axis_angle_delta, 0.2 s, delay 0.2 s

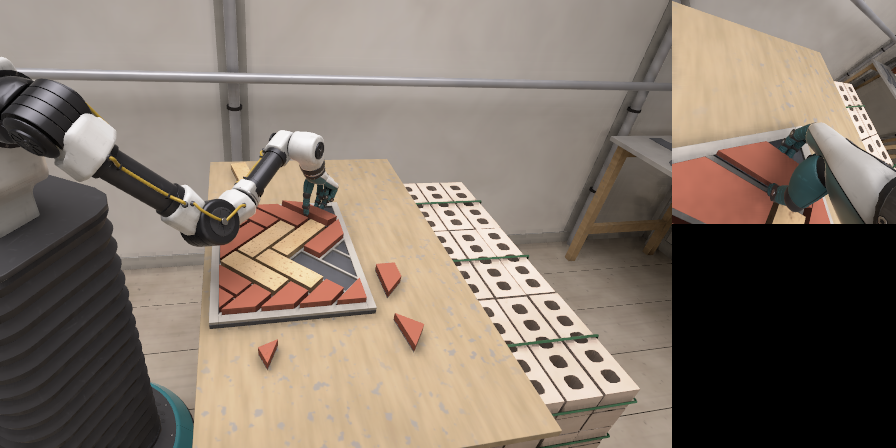R 514 -467 939, -20 5 -98, 95 -25 -21, 43, tips 15 17 124, 24 75 126, 6 76 125, -11 42 56, -22 42 51. Base. Camera -480 -819 1616, 79 22 -57, 32 -94 8

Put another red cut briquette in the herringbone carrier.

position: 0.1 0.0 0.5; gripper: 3.1; thumb: 0.0 -0.1 0.0; index: 0.0 0.1 0.0; middle: 0.0 0.1 0.0; ring: 0.0 0.0 0.0; little: 0.0 0.0 0.0
base: 0.0 0.0 0.0
